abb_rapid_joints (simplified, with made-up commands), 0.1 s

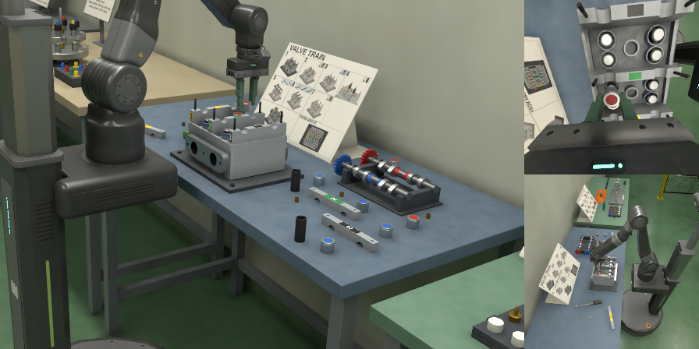R joints -11 27 103 0 50 102, 458 8 176, -1 0 -100, -100 3 1, 29. Torso joints 545. Base. Camera -646 -1530 695, 57 74 -36, 81 -59 5
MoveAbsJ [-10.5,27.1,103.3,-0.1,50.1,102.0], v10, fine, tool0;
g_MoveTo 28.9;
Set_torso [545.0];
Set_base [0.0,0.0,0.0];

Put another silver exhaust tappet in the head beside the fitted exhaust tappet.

MoveAbsJ [-10.6,28.6,104.1,0.1,47.5,102.1], v150, fine, tool0;
g_MoveTo 0.0;
Set_base [0.1,0.2,0.0];
